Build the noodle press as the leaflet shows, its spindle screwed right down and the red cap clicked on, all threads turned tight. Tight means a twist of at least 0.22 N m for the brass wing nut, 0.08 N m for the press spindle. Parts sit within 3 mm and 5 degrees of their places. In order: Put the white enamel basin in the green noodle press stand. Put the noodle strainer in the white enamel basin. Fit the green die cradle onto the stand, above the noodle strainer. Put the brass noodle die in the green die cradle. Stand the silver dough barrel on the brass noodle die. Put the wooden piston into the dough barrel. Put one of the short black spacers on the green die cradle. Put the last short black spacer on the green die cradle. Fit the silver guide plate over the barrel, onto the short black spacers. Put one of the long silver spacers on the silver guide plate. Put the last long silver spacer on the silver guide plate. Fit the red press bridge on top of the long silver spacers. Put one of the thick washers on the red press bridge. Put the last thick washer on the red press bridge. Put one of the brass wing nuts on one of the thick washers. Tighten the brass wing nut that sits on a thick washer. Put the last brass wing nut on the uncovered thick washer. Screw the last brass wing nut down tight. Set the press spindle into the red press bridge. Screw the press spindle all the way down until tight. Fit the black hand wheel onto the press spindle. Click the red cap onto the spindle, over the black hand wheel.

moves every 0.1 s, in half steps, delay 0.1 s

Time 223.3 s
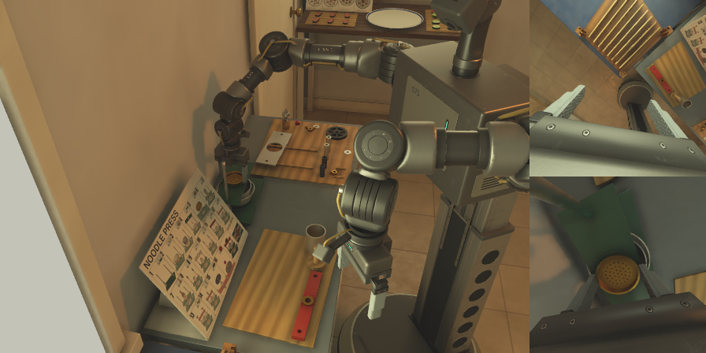C538 R467768592501600500593499464072e508664621 L538679394500600500469500595110e600603391

R500498500
hold
hold
hold
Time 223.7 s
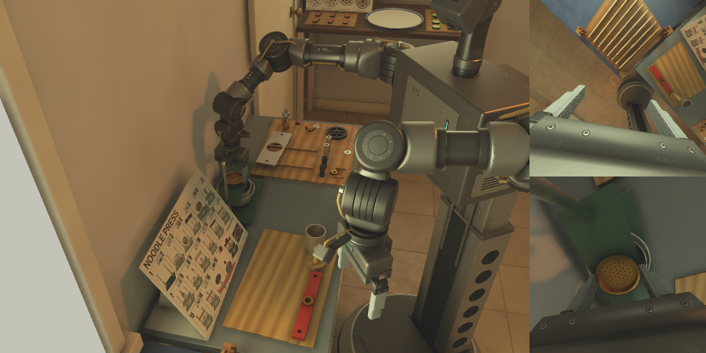C538 R467768592501600500593499464072e508664621 L538679394500600500469500595110e600603391

hold
hold
R500498500500500500513
R500500500
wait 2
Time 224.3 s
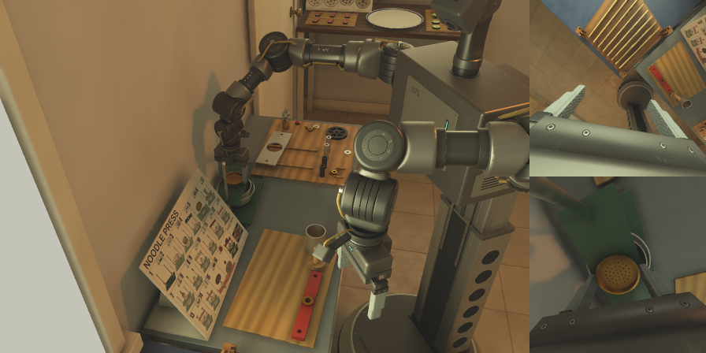C538 R467768592501600500593499464085e508664621 L538679394500600500469500595110e600603391

hold
R503496501
R501492502
R502480499
R506466493
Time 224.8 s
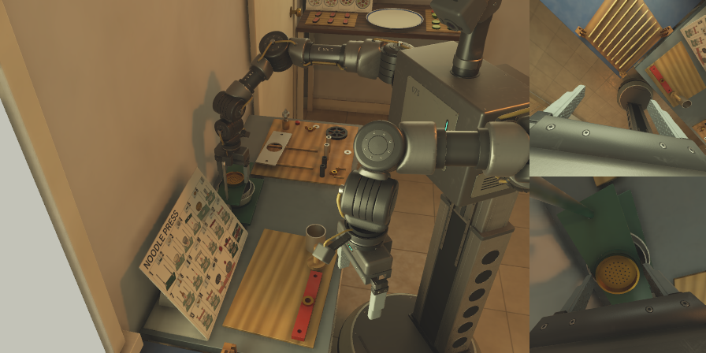C538 R467767592500600500593500464085e508663622 L538679394500600500469500595110e600603391

R518454485
R529450476500500500497
R545460461
R560472445
